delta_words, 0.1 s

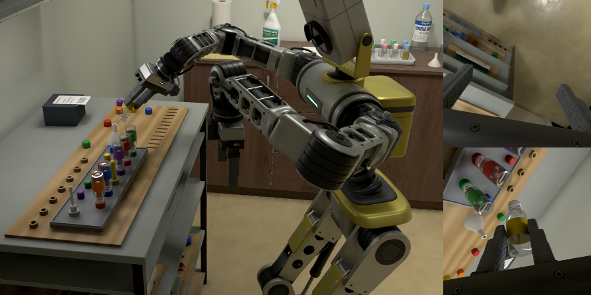R -241 537 1352, -70 71 0, -53 -52 -67, 28. L 18 546 995, 0 100 0, 18 0 -98, 110. Base. Camera 1607, 0 45 90, 100 -1 0

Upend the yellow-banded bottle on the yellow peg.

R left 10 up 12 near 54 tipaway 12 ccw 14 close 4 L right 0 tipaway 0
